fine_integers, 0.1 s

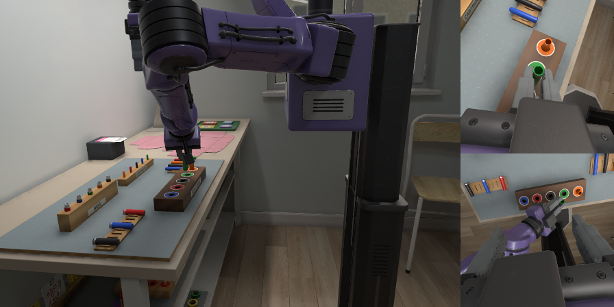R 486 50 1177, 0 0 -100, 0 -100 0, 94. L 422 -16 919, 16 -69 -70, -97 -23 0, 14. Base. Camera 158 915 1183, 13 -96 -26, -99 -13 -3
48639,5024,117727,-31412,7,-4,9400,42212,-1570,91874,19765,-15683,8303,1388,0,0,0

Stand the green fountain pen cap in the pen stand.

48640,5082,117708,-31422,10,-6,9400,42064,-3609,91244,20158,-13677,10037,0,-1,0,-2
